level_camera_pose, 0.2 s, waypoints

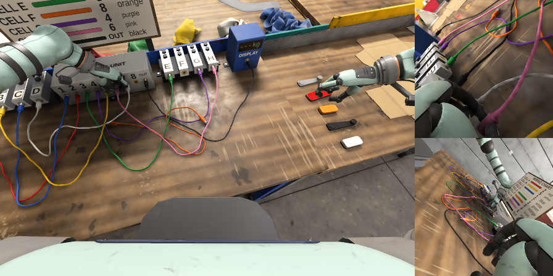R 320 384 322, -29 95 5, -94 -30 14, 14, tips 14 21 91, 14 58 92, 5 36 62. L -320 484 438, -9 100 -4, -96 -10 -26, 2, tips 20 -28 90, 16 -48 92, 5 -38 52. Base. Head 0 57. Camera 528, 0 89 46, 100 0 0
R580596330471595505406470514014t500500500i500500500m500500500 L420621360491600496404490474002t500500500i500500500m500500500 B500500500 E500500

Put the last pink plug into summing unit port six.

R580596331471596504406470514013m500500499 L419621362491600498404490473000t498481489i504519485m500500501 B500500499 E501499
